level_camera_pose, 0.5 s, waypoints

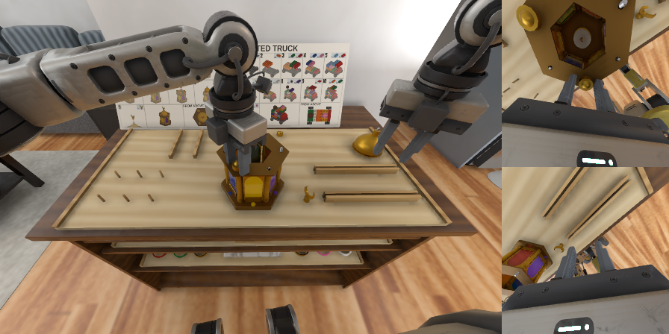R 275 235 270, -1 100 1, 87 1 -49, 36. L -28 265 268, 0 100 0, 64 0 -77, 34. Base. Head -9 46. Camera 428, 0 72 70, 100 0 0
R569559317499600501587501451036 L493566317500600500564500423034 B500500500 E500500

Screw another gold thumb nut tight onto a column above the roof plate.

R569559318500600501586500450036 L493566317500600500596500527033
